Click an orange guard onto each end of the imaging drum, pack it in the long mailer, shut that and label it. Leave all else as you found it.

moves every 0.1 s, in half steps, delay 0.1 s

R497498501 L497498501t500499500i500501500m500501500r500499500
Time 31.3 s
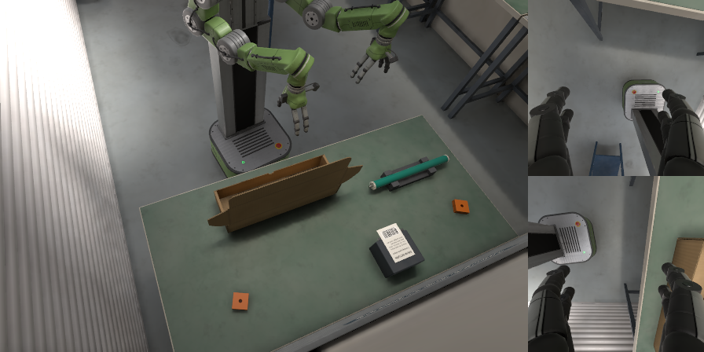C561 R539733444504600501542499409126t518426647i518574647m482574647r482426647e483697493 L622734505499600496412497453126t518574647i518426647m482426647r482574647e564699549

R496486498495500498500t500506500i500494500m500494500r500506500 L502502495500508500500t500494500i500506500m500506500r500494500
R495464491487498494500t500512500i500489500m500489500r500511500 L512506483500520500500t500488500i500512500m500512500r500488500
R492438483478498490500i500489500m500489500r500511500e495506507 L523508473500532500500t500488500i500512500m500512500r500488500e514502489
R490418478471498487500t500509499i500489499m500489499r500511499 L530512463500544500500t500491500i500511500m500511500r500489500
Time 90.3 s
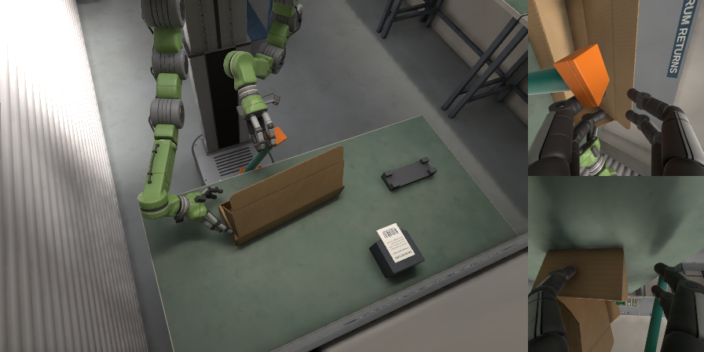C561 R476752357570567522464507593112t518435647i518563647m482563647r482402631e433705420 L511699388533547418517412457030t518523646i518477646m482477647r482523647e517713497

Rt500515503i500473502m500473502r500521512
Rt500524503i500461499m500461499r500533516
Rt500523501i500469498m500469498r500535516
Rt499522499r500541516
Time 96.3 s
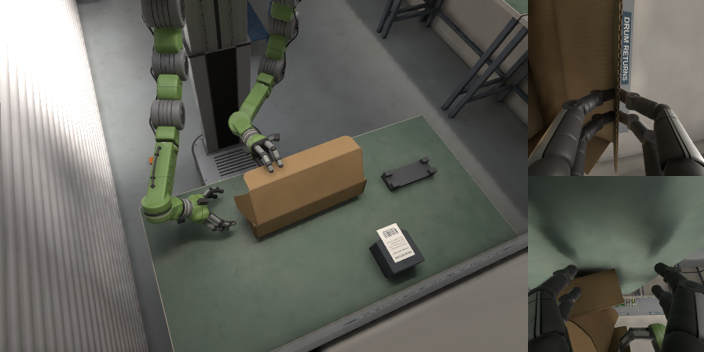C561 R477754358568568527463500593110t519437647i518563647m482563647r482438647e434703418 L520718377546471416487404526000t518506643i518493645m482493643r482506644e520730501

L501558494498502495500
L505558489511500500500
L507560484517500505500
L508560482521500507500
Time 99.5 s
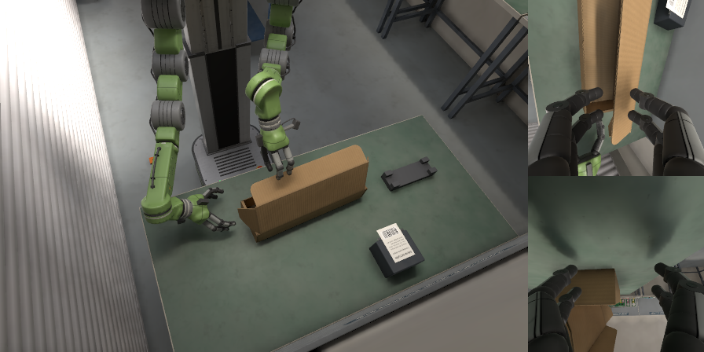C561 R477755358568568527463500593110t519437647i518563647m482563647r482438647e434703418 L522708372522588459541453422038t519527646i518473647m482473646r482527646e518690465

L543510501504502502500
L618532500508510506500
L629548504508512506500
L571556514
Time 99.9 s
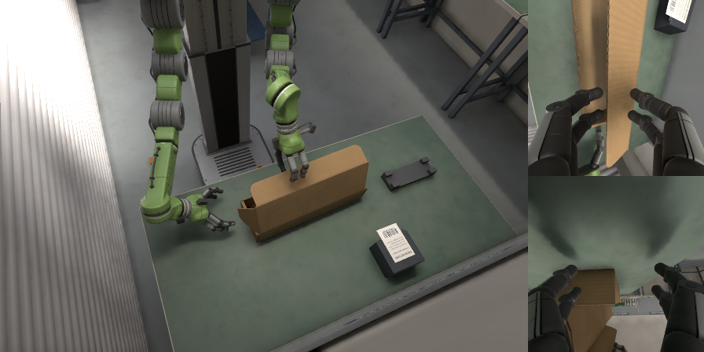C561 R477755358568568527463500593110t519437647i518563647m482563647r482438647e434703418 L537712372518590461539457418038t519527646i518473647m482473646r482527646e523691465

L514554513
L497554507497500497500
L499566502497500497500t500496499i500507498m500507498r500492499
L501574498497500497500t500492499i500509498m500509498r500488499
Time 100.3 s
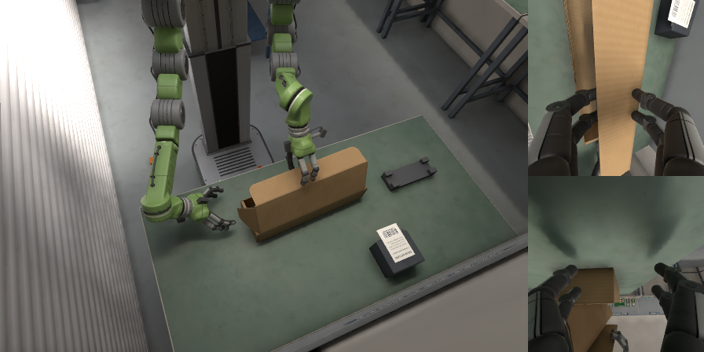C561 R477754359568568527463500593110t519437647i518563647m482563647r482438647e434703418 L542718374519588456537452420041t518530646i518473647m482473646r482533646e527697469

L500586500493500495500t500489499i500510498m500510498r500485499
L495600511484500491500t500488498i500508498m500508498r500483498
L492614518476500485500t500486498i500507498m500507498r500480498
L491624525472502483500t500481497i500506498m500506498r500475497
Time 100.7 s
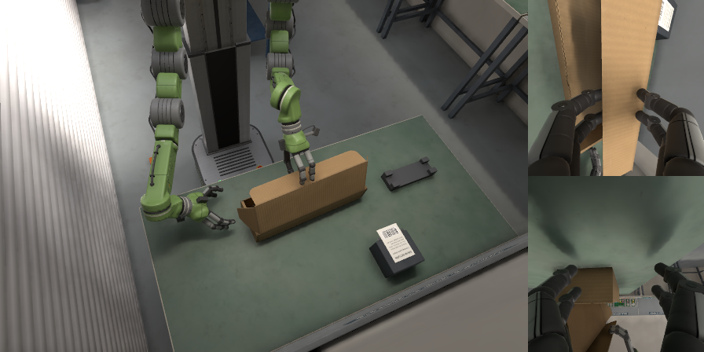C561 R477754359568568527463500593110t519437647i518563647m482563647r482438647e434703418 L541722375527574438532433434040t518539647i518484644m482483644r482541646e525708479

Rt500495500i500505500m500505500r500495500 L491614526496502494500t500475496i500505498m500505498r500468495
Rt500490500i500510500m500510500r500489500 L495574515536500513500i500504498m500505498r500471494
Rt500487498i500515497m500515497r500485497 L494512508550500524500t500506502i500486504m500486504r500505502
Rt500483494i500516494m500517494r500483494 L493510516551502523500
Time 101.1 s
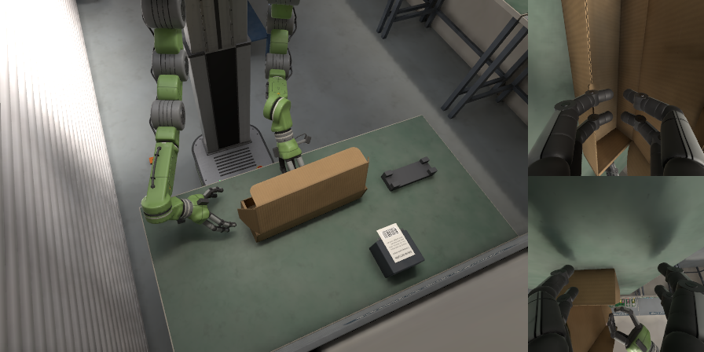C561 R477755358568568527463500593125t519430647i518570647m482570647r482430647e434703418 L539739379528575440532434432012t518517643i518489642m482489642r482514642e524718492

Rt500483491i500515492m500515492r500485492 L491514520537502516500
Ri500511493 L494520519522500510500m500494501
Rt500494496m500506496r500494496 L496526514511500505500
Rt500499499 L499528506507500503500
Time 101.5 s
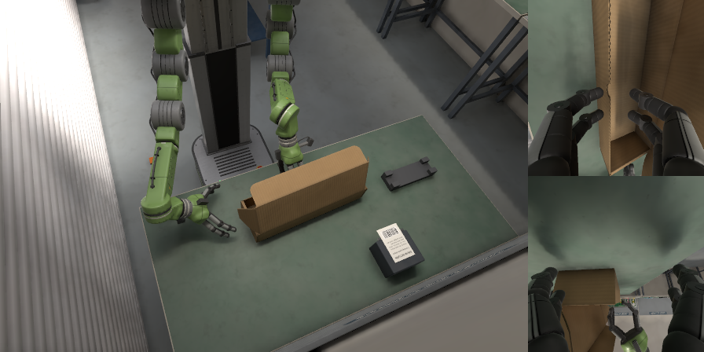C561 R477754358568568527463500593126t519412638i518586639m482586639r482414639e434703418 L537744383519589459537455418037t518526647i518474647m482473647r482527647e525711483

L501524503
L499516502
L498508504
hold
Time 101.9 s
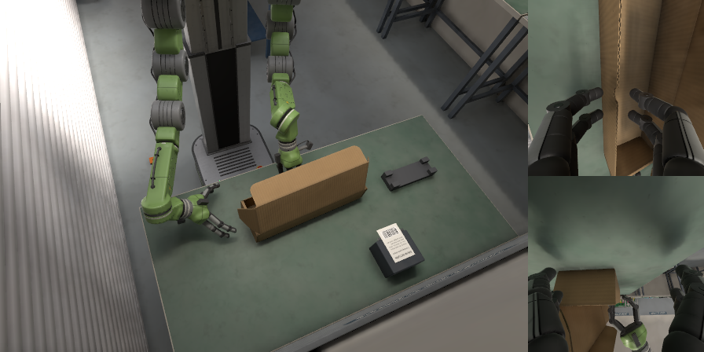C561 R477755358568568527463500593126t519412638i518588638m482588638r482412638e434703418 L537749383518591462537458417037t518527647i518474647m482473647r482527647e525711482

hold
hold
hold
hold
hold
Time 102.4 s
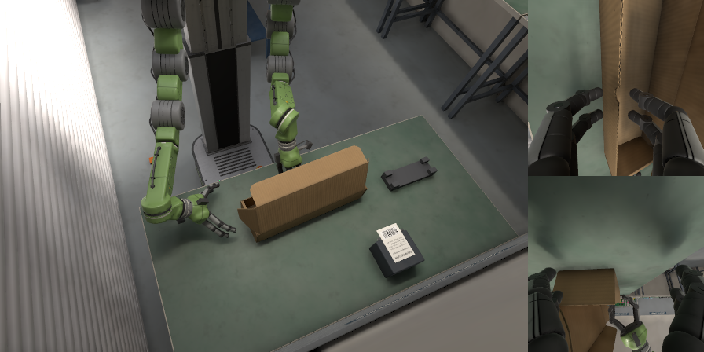C561 R477754358568568527463500593126t519412638i518588638m482588638r482412638e434703418 L537748384518591462537458417037t518527647i518474647m482473647r482527647e525711483

R501498503 L501496503
R503498503
hold
hold
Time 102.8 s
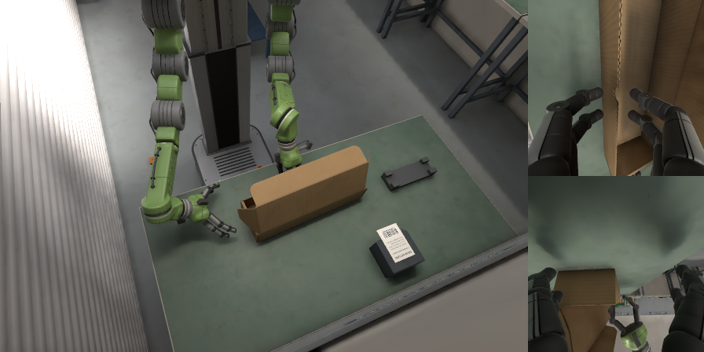C561 R477755358568568527463500593126t519412638i518588638m482588638r482412638e434703418 L537748383518591462537458417037t518527647i518474647m482473647r482527647e525711483

hold
Rt500501500i500499500m500499500
Rt500504503i500496503m500496503r500504503
Rt500509506i500491506m500491506r500509506
Rt500512508i500488508m500488508r500512508
Rt500510506i500489507m500489506r500511506
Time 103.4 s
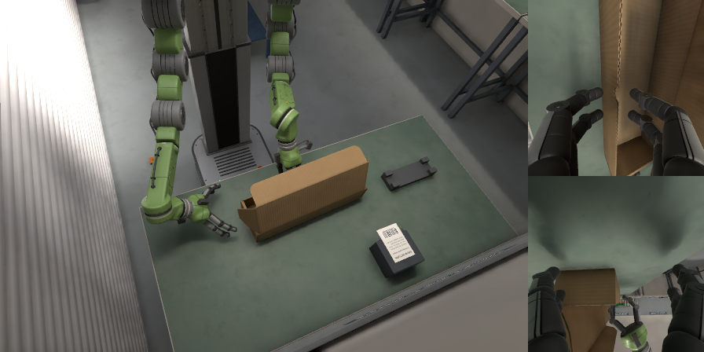C561 R477755358568568527463500593126t519418642i518583641m482583642r482417642e434703418 L537748383518591462537458417037t518527647i518474647m482473647r482527647e525711483

Rr500507504
hold
hold
hold
R486476496t500506500i500494500m500493500r500506500 L496476514
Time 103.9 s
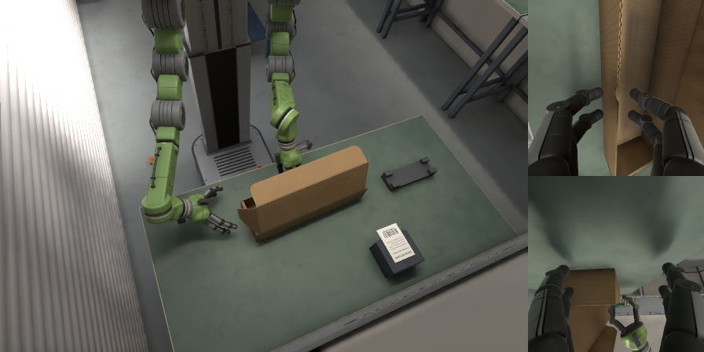C561 R477755358568568527463500593126t519426647i518574647m482574646r482426647e434703418 L537748383518591462537458417037t518527647i518474647m482473647r482527647e525711483

R469454491499502502500t500512500i500489500m500488500r500512500 L491452525499500502500
R442440492496514509500i500489500m500488500r500511500 L485430539501498507500
R419440495495526517500t500509500i500490500m500488500r500511500 L477416551503496512500t500503500i500497500m500498500r500502500
R404446495493538525500t500506500i500489500m500488500r500511500 L473410560504494517500t500507500i500492500m500493500r500507500
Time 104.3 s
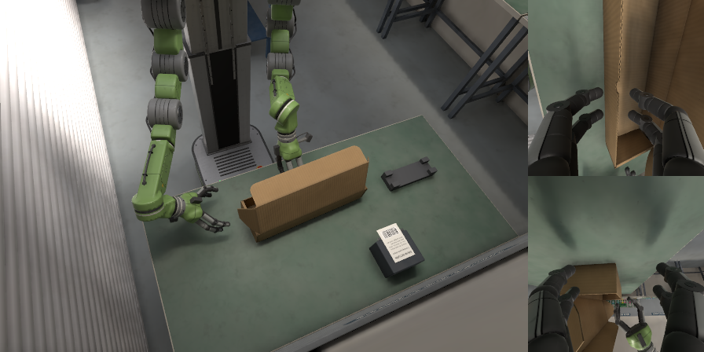C561 R470747356567571523467500595112t519436647i518564647m482563647r482436647e431701419 L535739388516591462539458418037t518527647i518474647m482473647r482527647e525709485

R399454495493546532500t500506500i500489500m500488500r500511500 L473412562505494518500t500507500
R399460497491548535500t500506500i500490500m500489500r500511500 L477422558505494518500e502468510
R399462495491548535500t500507500i500491500m500495500r500504500e493504521 L481432548505496518500e501474507
R398464492491548535500t500507500i500496500m500496500r500504500e489506526 L485446539504496515500e503478503
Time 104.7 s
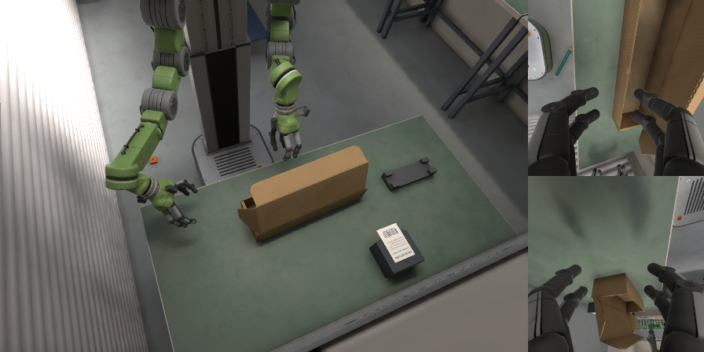C561 R448737353553585498499503600092t519444647i518552647m482550646r482448647e426701429 L528721400506593464547465419051t518533647i518467647m482467647r482533647e525702490

R398464492489548535500t500508500i500496500r500504500 L489458530504496511500e502482501
R398462494489548535500t500507500i500485499m500483499r500516499 L493476516e501488498
R399462495491548535500t500498500i500499500m500499500r500501500 Le500492500
R408466495493546532500t500501500i500501500r500499500 L500498504
